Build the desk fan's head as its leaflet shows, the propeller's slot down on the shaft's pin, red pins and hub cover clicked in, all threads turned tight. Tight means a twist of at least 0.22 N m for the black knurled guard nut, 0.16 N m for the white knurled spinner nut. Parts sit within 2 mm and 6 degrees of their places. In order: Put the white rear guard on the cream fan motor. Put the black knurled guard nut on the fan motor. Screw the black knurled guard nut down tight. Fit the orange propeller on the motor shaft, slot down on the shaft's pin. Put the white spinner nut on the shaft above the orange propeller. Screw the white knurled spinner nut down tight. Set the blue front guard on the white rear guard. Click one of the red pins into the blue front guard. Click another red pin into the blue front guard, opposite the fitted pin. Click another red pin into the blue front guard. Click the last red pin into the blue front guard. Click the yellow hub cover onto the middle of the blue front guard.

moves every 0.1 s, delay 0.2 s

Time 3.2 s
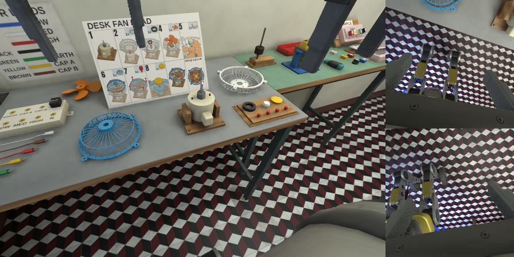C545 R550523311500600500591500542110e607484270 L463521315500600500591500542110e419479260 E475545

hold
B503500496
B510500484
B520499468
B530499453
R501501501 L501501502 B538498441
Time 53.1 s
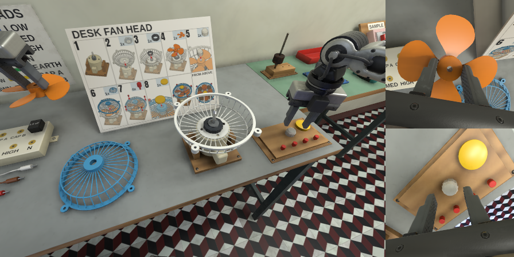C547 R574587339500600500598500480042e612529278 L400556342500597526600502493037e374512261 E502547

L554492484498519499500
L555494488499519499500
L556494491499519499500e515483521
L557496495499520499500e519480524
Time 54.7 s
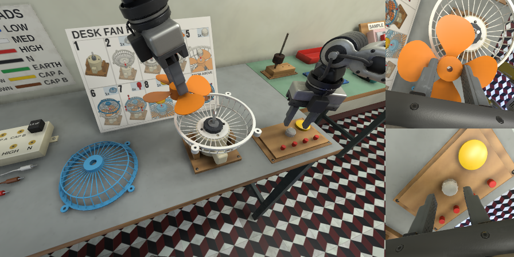C547 R574587339500600500598500480042e612529278 L496547328526596511542499409037e416492297 E502547

L528513496501505498500
L514515498
L504513500500501500500
L499508500500501500500
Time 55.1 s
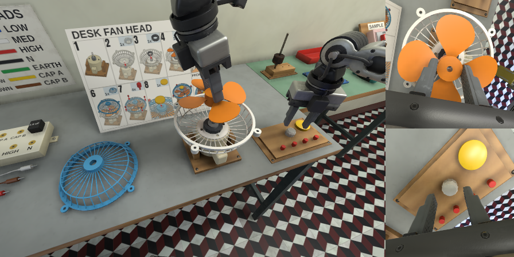C547 R574587339500600500598500480042e612529278 L511552326529595510533500405037e426494301 E502547

hold
hold
hold
L500501500
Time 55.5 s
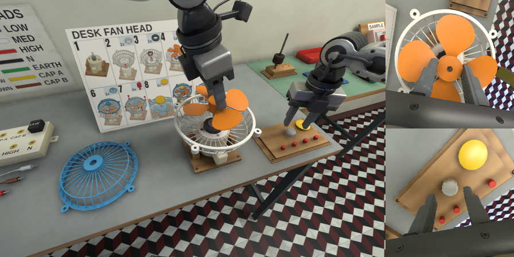C547 R574587339500600500598500480042e612529278 L511554326530595510532500405037e426495302 E502547

L499504500
L499509500
L500513500
L500515500
L500514500
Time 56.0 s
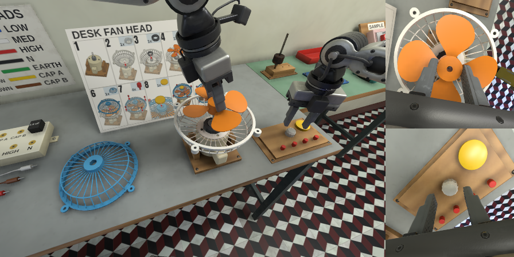C547 R574587339500600500598500480042e612529278 L511556326529595510532500405037e426496302 E502547

L500511500
L500509500
L500507500
L500506500
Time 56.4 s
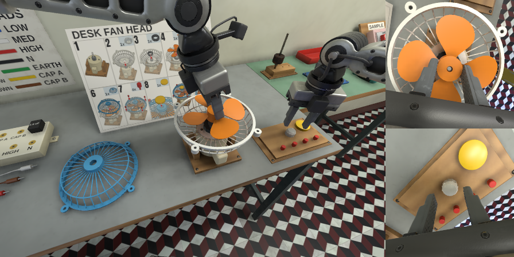C547 R574587339500600500598500480042e612529278 L511562326529595510532500405037e426498303 E502547

L500504500
L500504500
hold
hold
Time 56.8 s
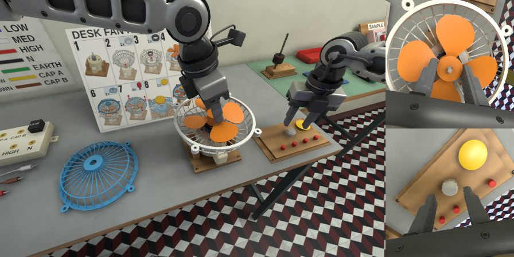C547 R574587339500600500598500480042e612529278 L511565326529595510532500405037e426499304 E502547

L500501500500500500513
hold
L500500500
hold
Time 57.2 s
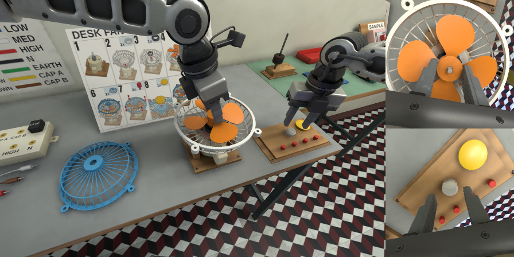C547 R574587339500600500598500480042e612529278 L511565326530595510532500405050e426500304 E502547

hold
hold
R500507500 L500492500e501493497
R500514499 L497486499500499501500
R500518499 L487485496499498501500
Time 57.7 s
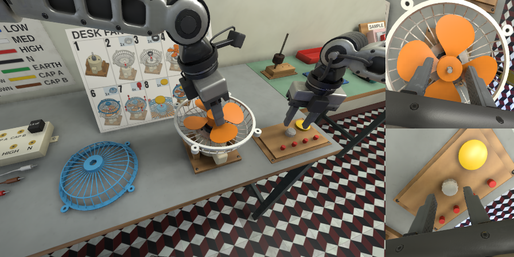C547 R574588339500600500598500480042e612529278 L511564326530595510532500405050e426499303 E502547

R500517500 L475489494498496502500
R500514501 L461495491497494503500
R500510500 L452500488496493504503e462496483
R500505499 L448505486496491505500
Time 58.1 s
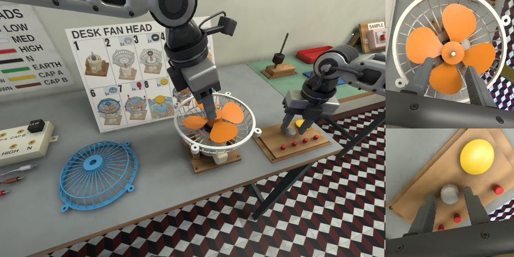C547 R574594339500600500598500480042e612531278 L504559324527596509536499407050e421496301 E502547

R500501500500500500479 L448508486496489506500
L448511487495489506500
R500500500 L449513487495489506504e468505479
L449515487495488507500e470506478
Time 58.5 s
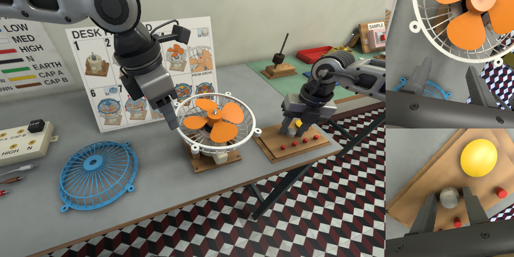C547 R574596339500600500598500480026e612532278 L479562318518598507551496414053e402497291 E502547

L450515487496488507500e471508477
R500500500500500500492 L450516487497488507500e471511475
L450517487497489506500e473514474
L452518488497491506500
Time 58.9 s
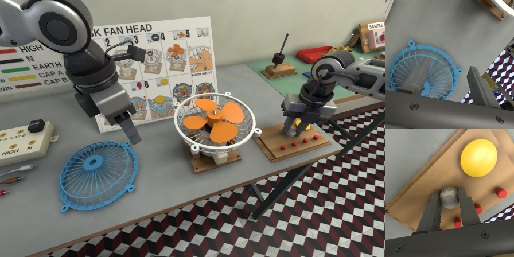C547 R574596339500600500598500480026e612532278 L460568313509600503563497423057e392499284 E502547

L456518489498492505500
L466519491499494504500
L476519494499496503500e487520486
Re500498500 L488517497
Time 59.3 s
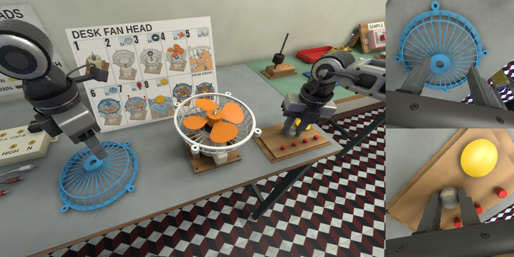C547 R574596339500600500598500480026e612532278 L439576308501600501574499433057e378508270 E502547

L496513499
L500507500
hold
hold
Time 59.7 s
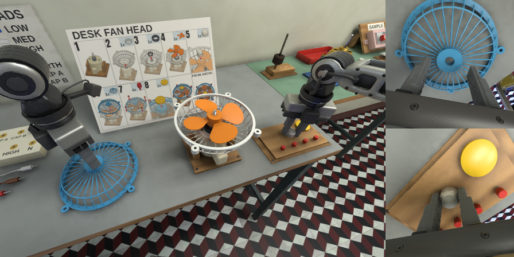C547 R574597339500600500598500480026e612532278 L436583307500600500575500434057e377512269 E502547

hold
R500492500
R499483500
R496475499500497500500
R491471498500494500500
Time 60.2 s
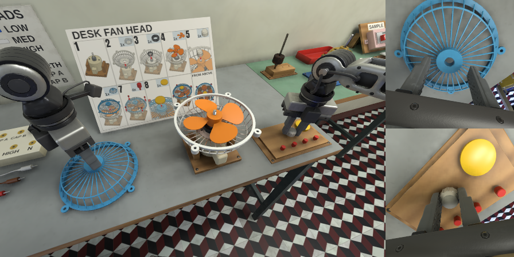C547 R574593339500600500598500480026e612531278 L436583307500600500575500434057e377512269 E502547

R480465497500489500500
R469462494500484500500
R462462493500480500500
R459464492500477501500e485482515
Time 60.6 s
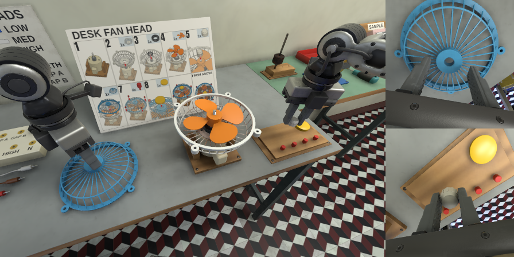C547 R568581338500600500600500492026e611527279 L436582307500600500575500434057e377512269 E502547

R457467491499475500500
R455469491499475500500
R453471491500475500500
R453474491500475501500
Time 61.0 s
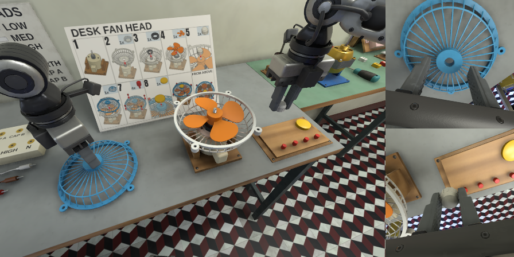C547 R548563334500600500595500531026e602518287 L436581307500600500575500434057e377512268 E502547

R452476491500475501500
R452478491500477500500
R453482490500480500500
R456486491500484500500
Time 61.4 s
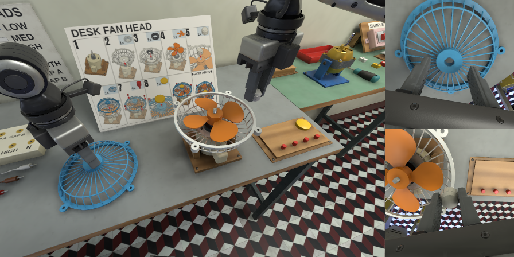C547 R528553330500600500578500562026e589512296 L436581307500600500575500434057e377512268 E502547

R464494493500489501500
R473501495500493501500
R486508497500496500500
R495510499
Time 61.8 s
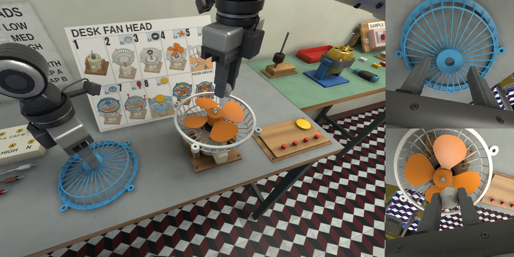C547 R513549327500600500566500575026e579510300 L436581307500600500575500434057e377512268 E502547

R499507500
hold
R501501500
hold
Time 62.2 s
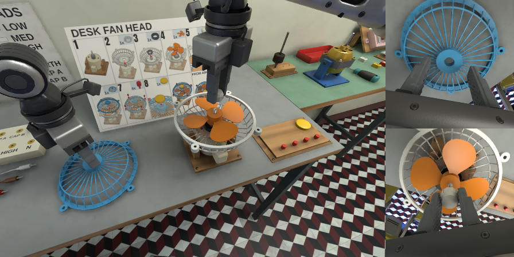C547 R510552326500600500564500577026e577511301 L436581307500600500575500434057e377512268 E502547

hold
R500501501
R500503501
R500509500
R500514500
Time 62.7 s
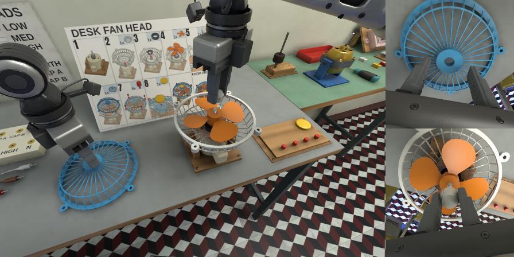C547 R511553326500600500564500576026e577512301 L436581307500600500575500434057e377512268 E502547

R500514500
R500512500e503502500
R500509500
R500507500
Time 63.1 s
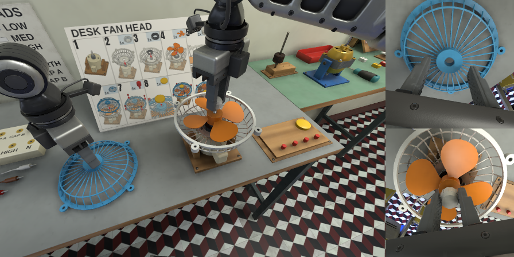C547 R511559326500600500564500576026e577515301 L436582307500600500575500434057e377512268 E502547

R500506500
R500505500
hold
hold
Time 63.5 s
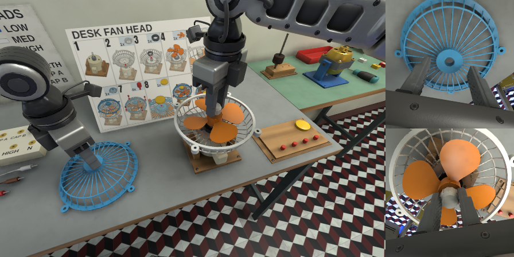C547 R511562326500600500564500576026e578516301 L436582307500600500575500434057e377512269 E502547

hold
R500501500500523500500
R500501500500546500500
R500501500500556500500
R500501500500557500500
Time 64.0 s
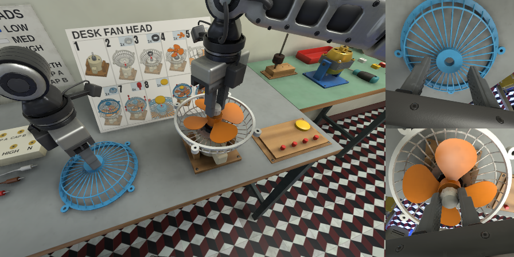C547 R511562326500600500579500561026e578516302 L436582307500600500575500434057e377512269 E502547

R500501500500557500500
R500501500500556500500e499493499
R500501500500556500500
R500501500500557500500
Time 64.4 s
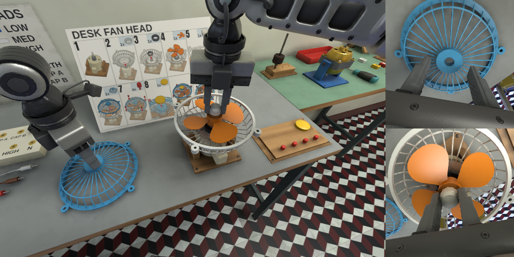C547 R511562326500600500596500473026e578513301 L436582307500600500575500434057e377512269 E502547

R500501500500557500500
R500501500500556500500
R500501500500556500500
R500501500500557500500e499490498
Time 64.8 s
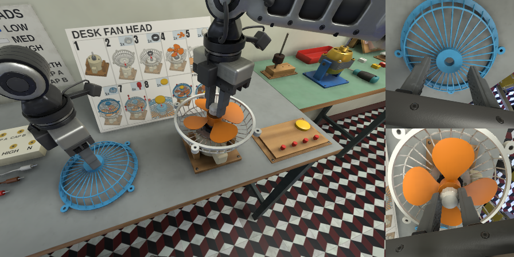C547 R511562326500600500554500416026e578512301 L436582307500600500575500434057e377512269 E502547

R500501500500557500500
R499501500499556500500
R499501500499556500500
R500501500500557500500
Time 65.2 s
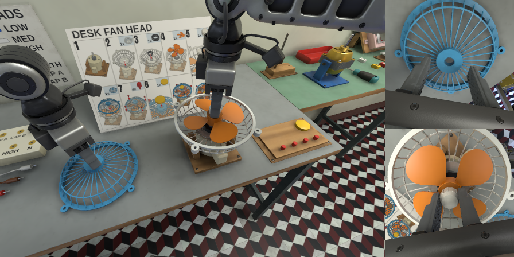C547 R511562326500600500475500403026e578508300 L436582307500600500575500434057e377512269 E502547

R500501500500557500500
R500501500499556500500
R499501500500556500500
R499501500500557500500e498489497
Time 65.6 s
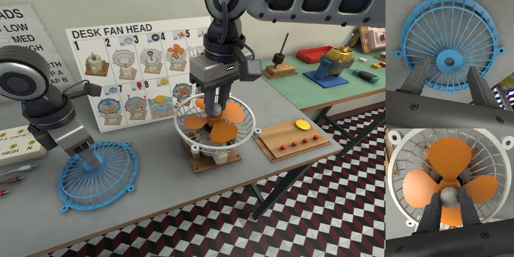C547 R511562326500600500412500453026e578506299 L436582307500600500575500434057e377512269 E502547

R500501500500557500500
R500501500500556500500
R500501500500556500500
R500501500500556500500
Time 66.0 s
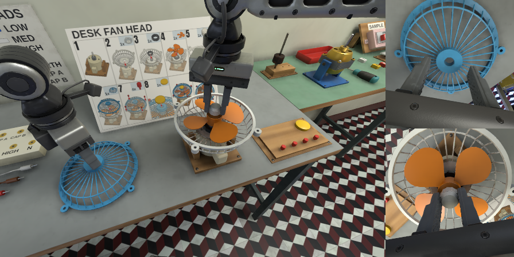C547 R511562326500600500410500543026e577501298 L436582307500600500575500434057e377512269 E502547

R500501500500556500500
R500501500500553500511
R500501500500534500500
R499500501500513500500
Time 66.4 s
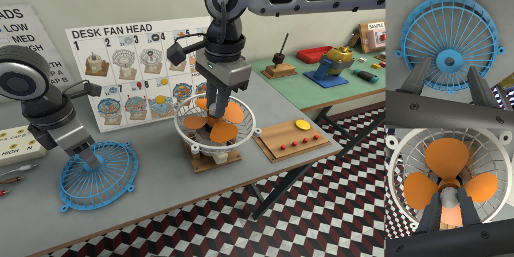C547 R511562326500600500460500592029e576499297 L436582307500600500575500434057e377512269 E502547

hold
R500500500
hold
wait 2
R500500500500477500500e501501500
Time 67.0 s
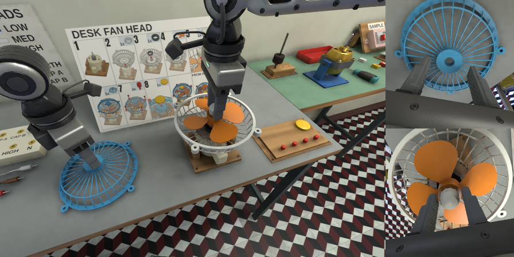C547 R510562326500600500479500598037e575497297 L436582307500600500575500434057e377512269 E502547

R500500500500454500500
R500500500500444500500
R501500500500444501500
R501500500500444501500
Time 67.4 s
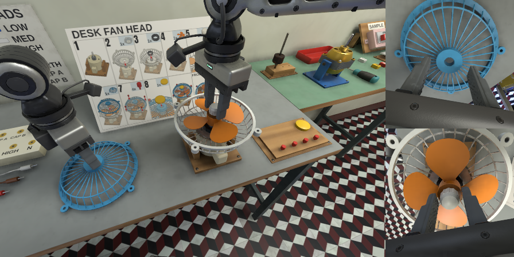C547 R510562326500600500433500574037e576499298 L436582307500600500575500434057e377512269 E502547

R500500500501443500500
R500500500501443500500
R500500500500444500500
R501500500500444500500e502505501
